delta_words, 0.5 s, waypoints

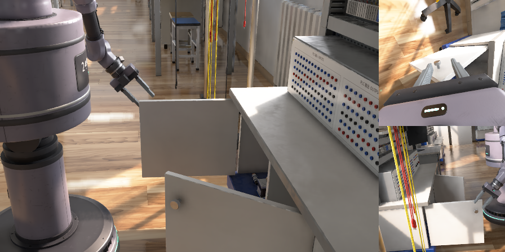R -171 539 1502, 65 76 4, 76 -65 6, 56. Camera 1046, 0 40 92, 100 -1 0

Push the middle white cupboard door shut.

R right 27 up 69 near 76 tipnear 8 ccw 11 tipright 3
